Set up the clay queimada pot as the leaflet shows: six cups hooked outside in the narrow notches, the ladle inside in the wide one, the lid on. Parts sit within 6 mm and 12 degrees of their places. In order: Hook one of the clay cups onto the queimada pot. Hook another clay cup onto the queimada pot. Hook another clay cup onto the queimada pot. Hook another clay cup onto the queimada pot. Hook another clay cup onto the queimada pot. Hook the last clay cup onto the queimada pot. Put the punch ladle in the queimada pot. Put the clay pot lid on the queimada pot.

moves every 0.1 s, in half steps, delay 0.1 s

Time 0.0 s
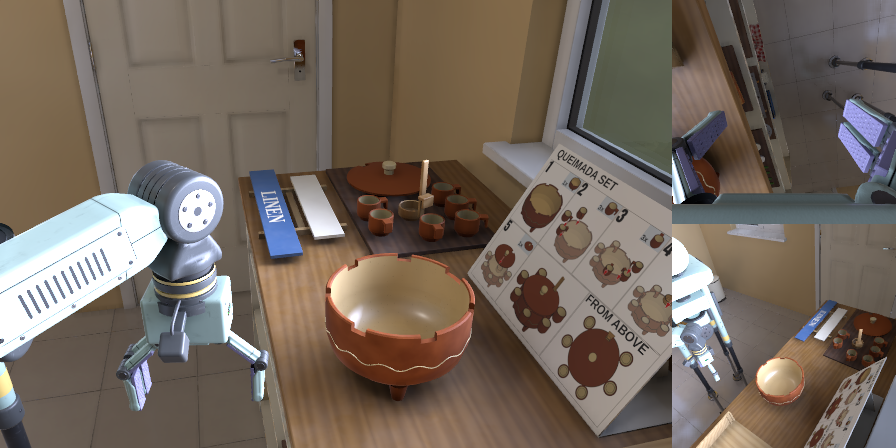C528 R460621374500600497400500497120e397579314

hold
B500501501
B501505502
B502509504
B502514506
B503519508
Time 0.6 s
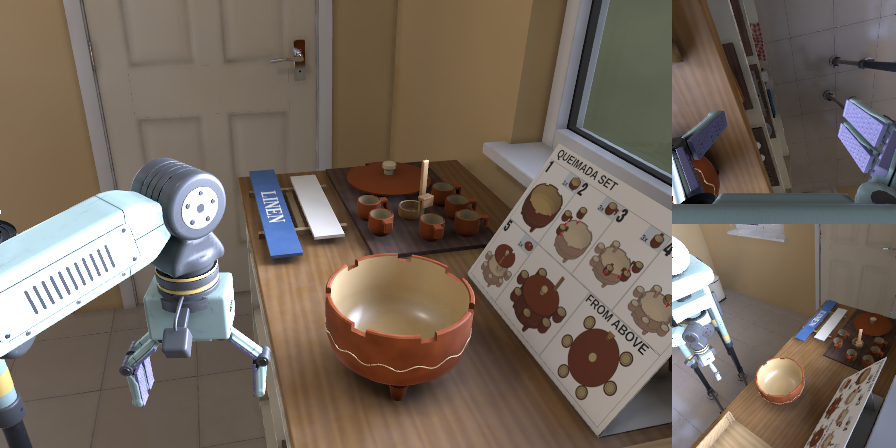C528 R461621378500600497400500496120e399579319

B504523510
B504527512
B505530513
B505533514
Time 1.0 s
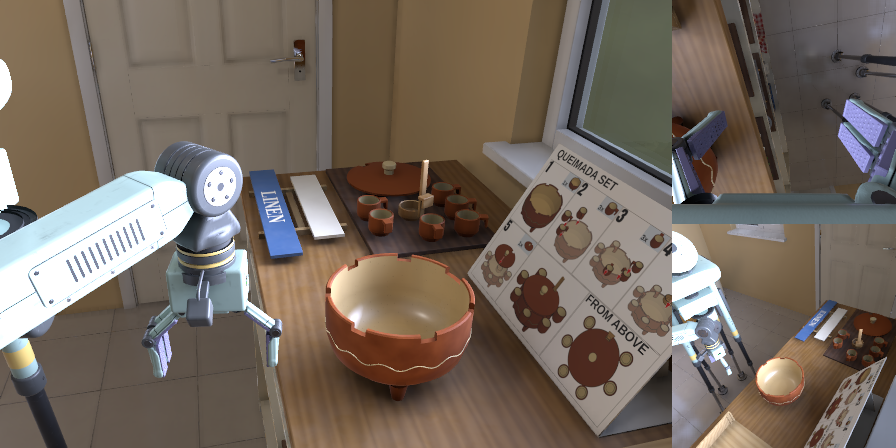C528 R464621393500600497400500492120e404579333

B506536516
B506538517
B506541518
B506542518
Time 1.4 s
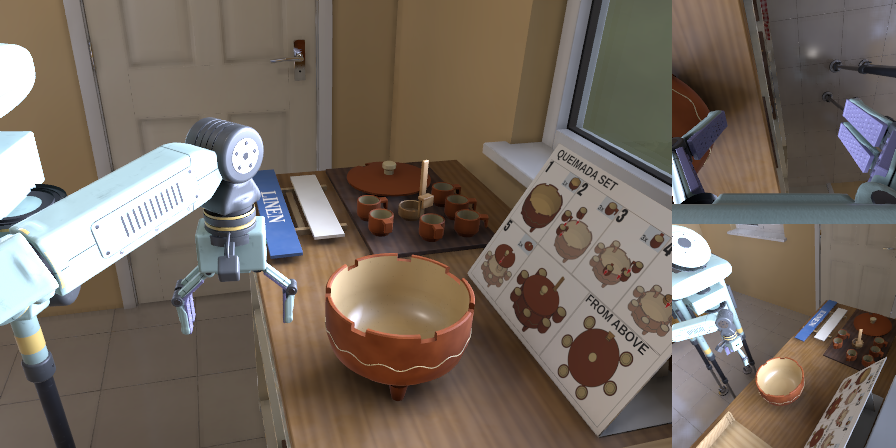C528 R467621415500600497401500488120e410579353

B507543519
B507544519
B507543519
B507543519
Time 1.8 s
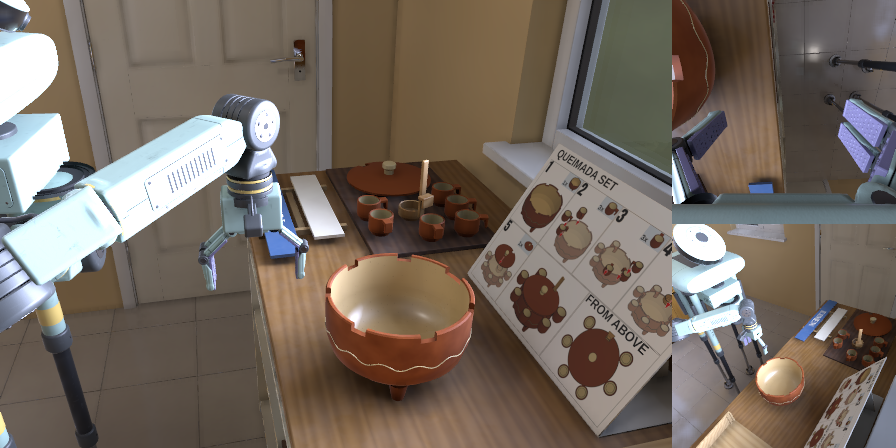C528 R469621442501600497402500482120e416579377

B506541518
B506539517
B506538516
B506535515
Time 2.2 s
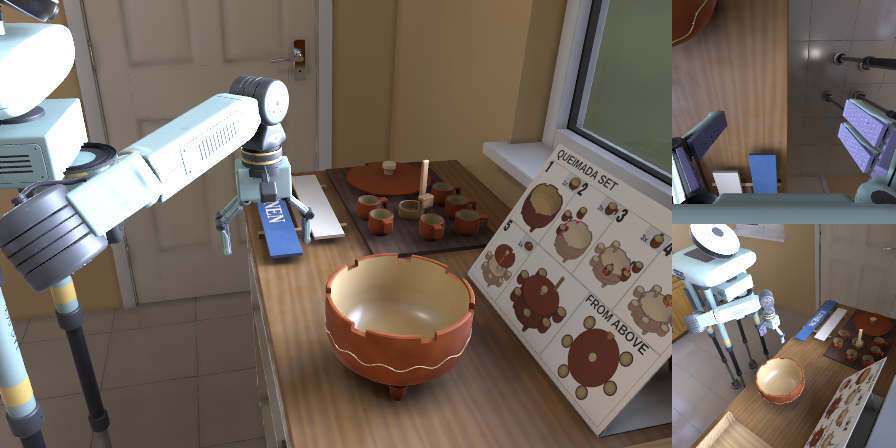C528 R470621468501600497403500477120e420579399

B505532514
B504529513
B504525511
B504521509
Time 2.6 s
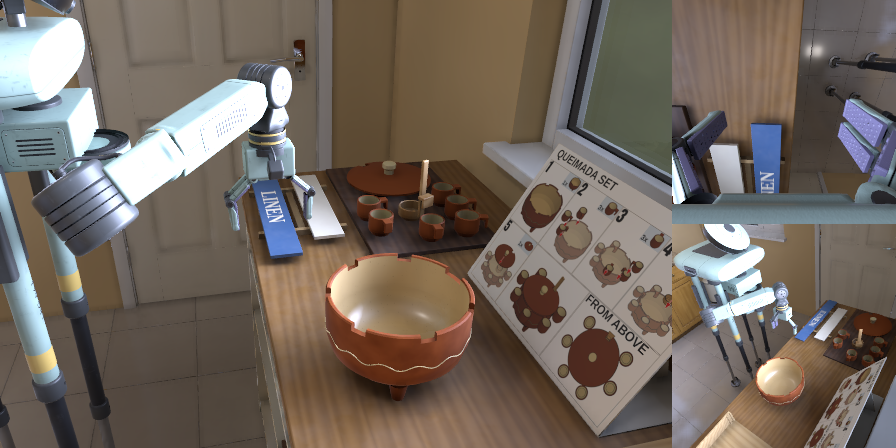C528 R469621487501600497404500473120e422579415

B503517508
B502512506
B501508504
hold
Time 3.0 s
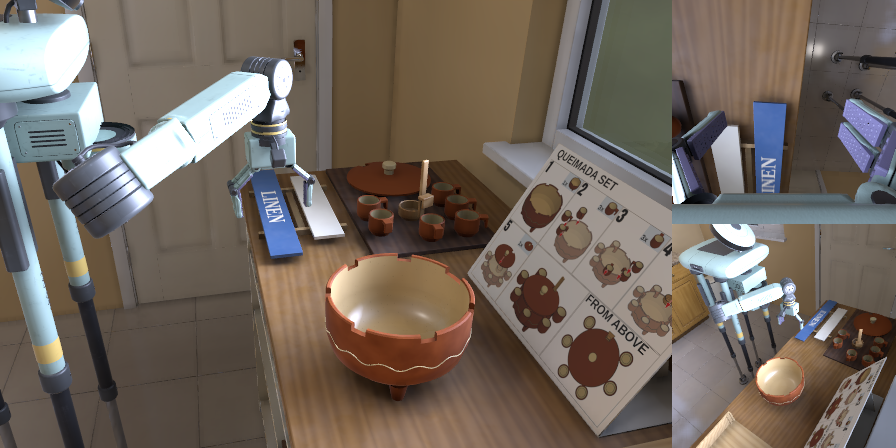C528 R469621497501600497404500470120e423579423

hold
hold
R524500505497494499460
R548500512497486499460
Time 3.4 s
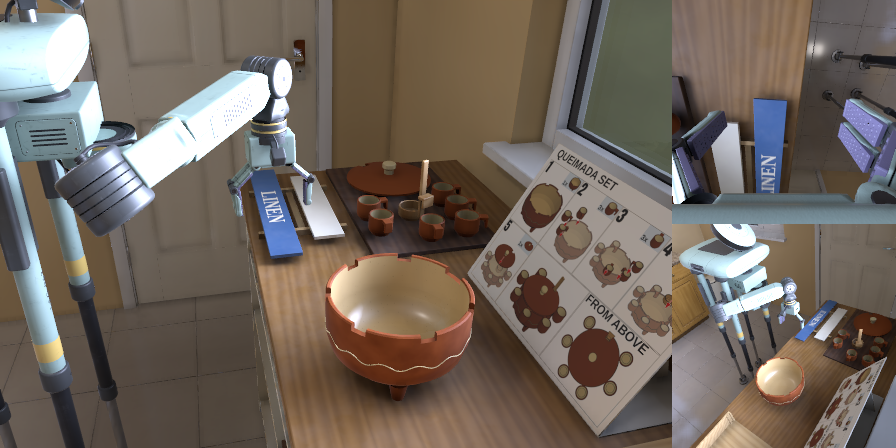C528 R469621497501600497405500470120e425578424

R575502520495480498460
R596500524494474497460
R603500529493470495460
R606500530494470494460e572506551
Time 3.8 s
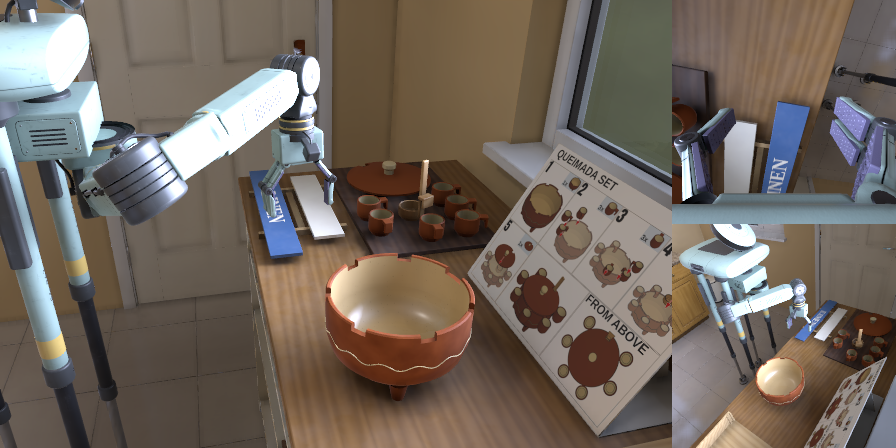C528 R487621502503600493411499454097e440577433

R605500528494470494466e568510551
R603500529494470494500e563508554
R604500531493470492500
R608500533495470491500
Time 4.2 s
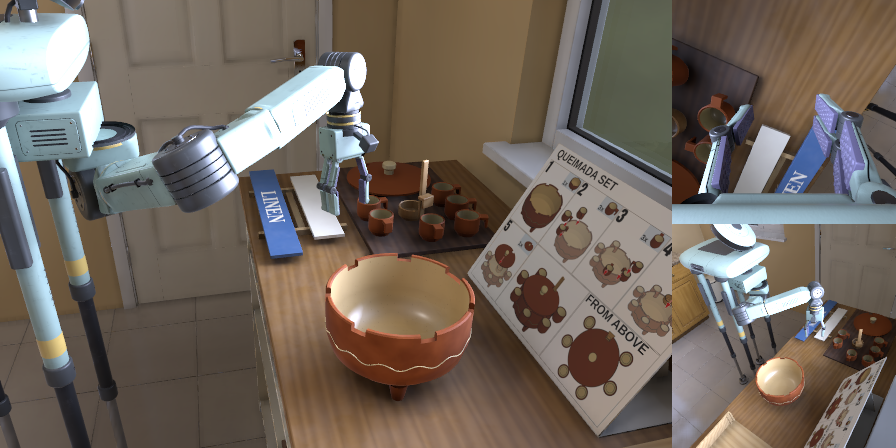C528 R510621508507599490424499435060e454579446

R605500533495470491500
R605500533495470491500
R608502533495470491500
R609504535497470490500
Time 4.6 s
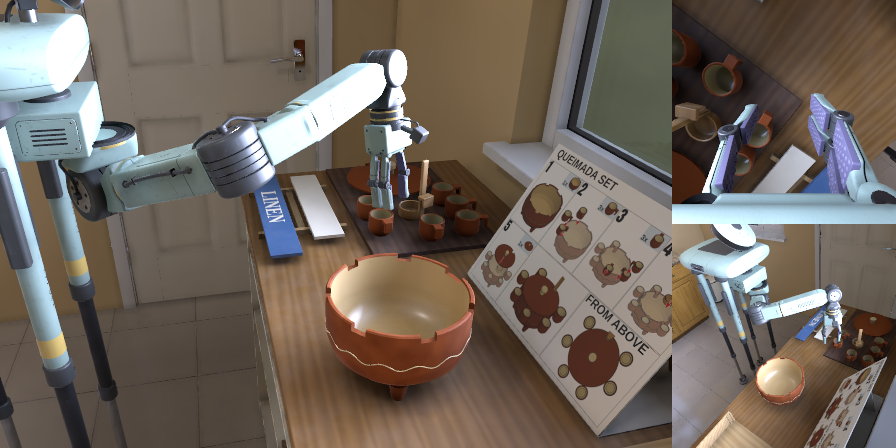C528 R533621515514598488440499420058e465580461

R603506536497470490500
R602508539496468489500
R597516542496468489500
R591524543498468488500
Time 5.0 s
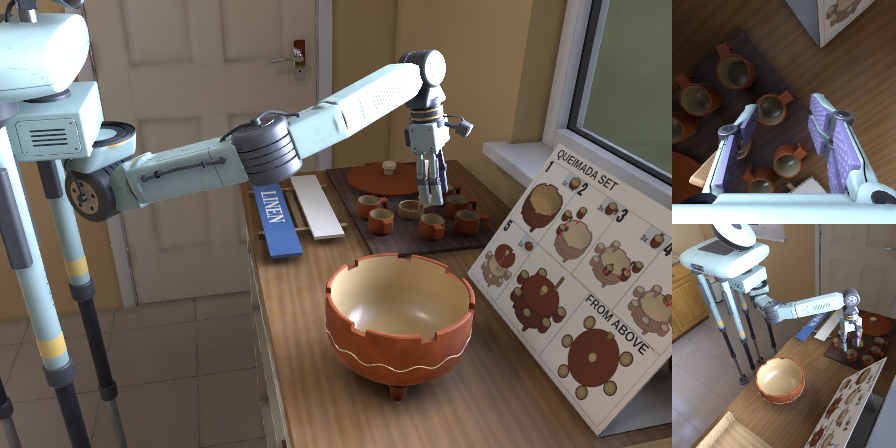C528 R555622524521597490460499408058e473584478

R564528537499474489500
R537526530499482494500
R518516515500490496500
hold
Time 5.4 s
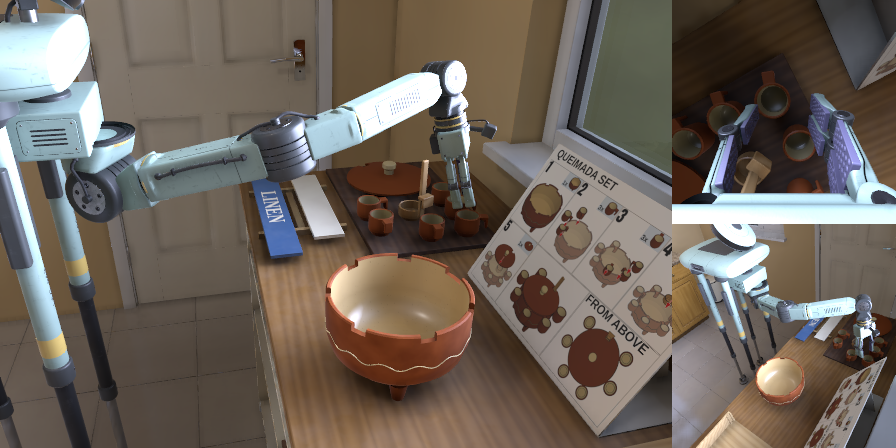C528 R567628531527596493476499403058e476588487

R502500499501500497500
R500498500
hold
R500502500500492496500
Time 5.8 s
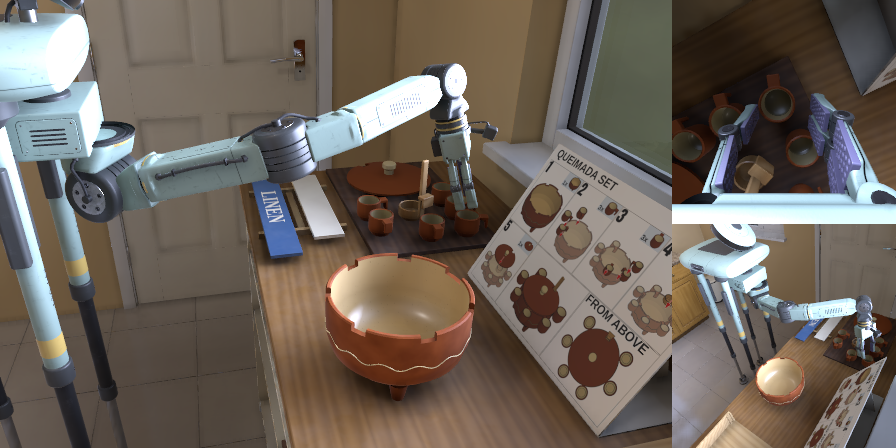C528 R567628531528596493477500403059e476588486

R501506502499484494500
R501510502499476489500
R502512503499470487500
R500514504499468487500
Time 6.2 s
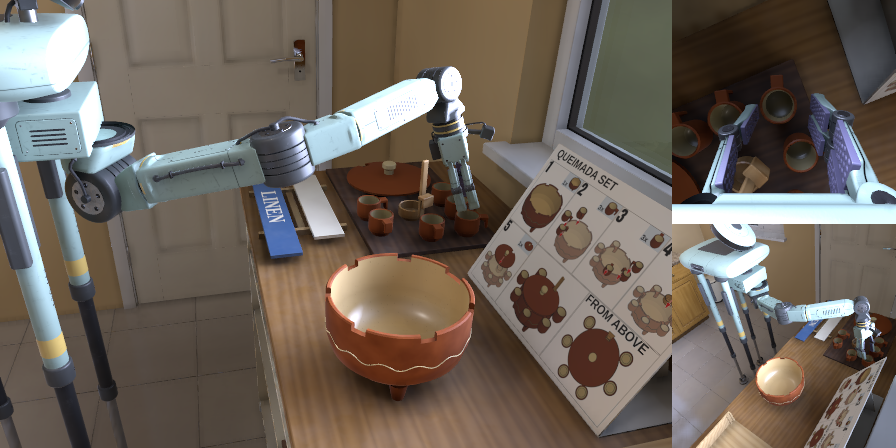C528 R568630531535594497490500400059e475589479

R500516504500470488500
R506530503501482493500
R510544501501494497500
R508550502
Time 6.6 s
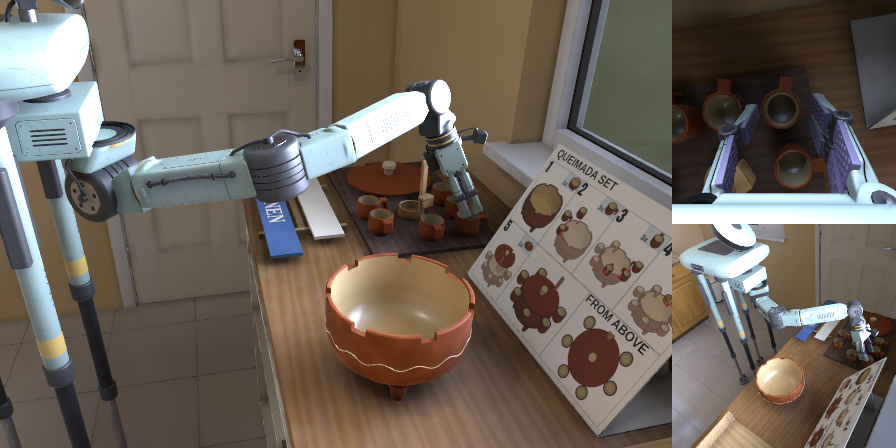C528 R569635532542591503508500400058e474593473

R507546501
R507534501
R504528500
R503514501
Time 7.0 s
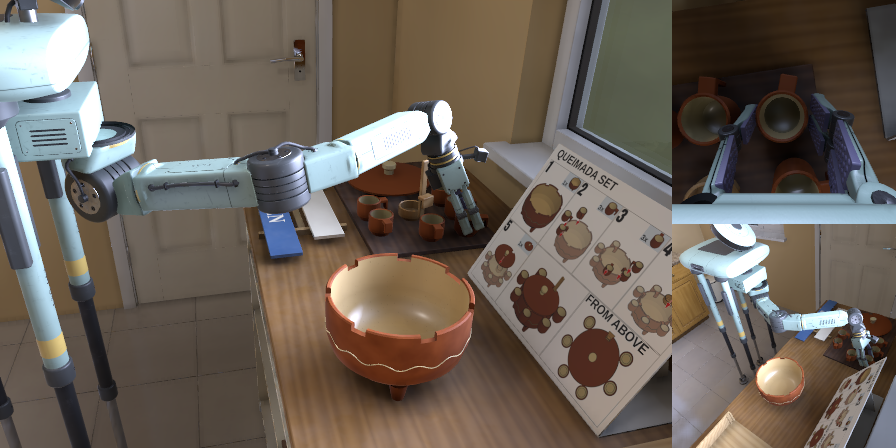C528 R570644532542591503508500400059e475597473

hold
hold
R500500500500500500488
hold
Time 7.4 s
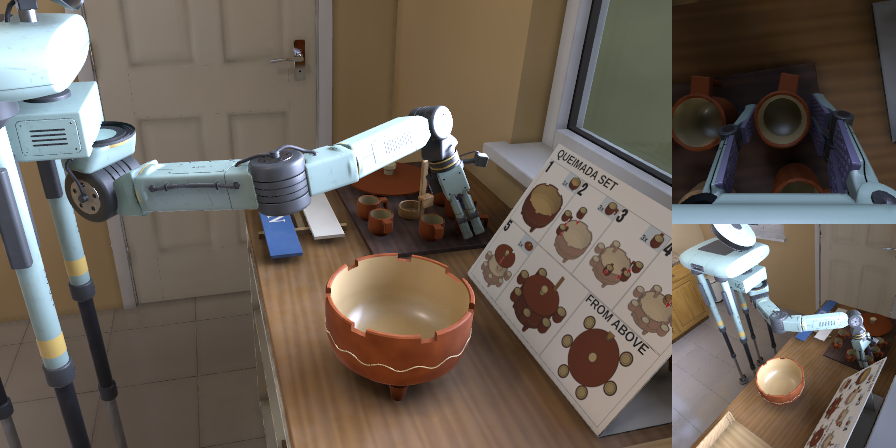C528 R570645532542591503508500400059e475597473

hold
hold
hold
hold
